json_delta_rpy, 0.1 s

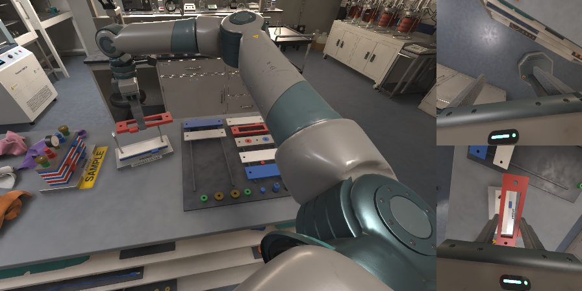R 712 -243 178, -1 0 -100, -93 37 1, 55. L 385 378 380, -1 0 -100, 0 -100 0, 128. Base. Head -43 42. Camera 116 -56 576, 54 -51 -68, -69 -73 0

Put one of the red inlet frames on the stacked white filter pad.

{"right": {"position": {"x": 5.4, "y": 4.5, "z": -3.3}, "rotation": {"roll": 0.1, "pitch": 0.0, "yaw": 0.5}, "grip": 0.33}, "left": {"position": {"x": 0.1, "y": 0.4, "z": -0.2}}}
